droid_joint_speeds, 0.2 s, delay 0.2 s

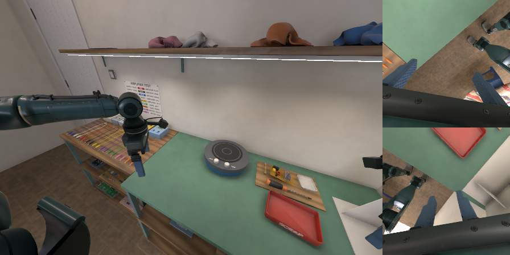R joints 119 72 -114 122 -80 90 8, 366 -310 299, -1 -1 -100, 64 -77 0, 40. L joints 130 70 -126 122 102 -85 -13, 368 310 300, 0 0 -100, -87 -50 0, 110. Torso joints 486. Base. Camera 114 32 638, 80 30 -51, 35 -94 0

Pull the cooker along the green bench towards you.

[-0.01, 0.01, 0.00, 0.01, -0.01, 0.00, 0.00, 0.64, -0.05, 0.02, 0.04, 0.01, -0.03, 0.00, 0.01, 0.00, -0.081, 0.000, 0.000, 0.00]
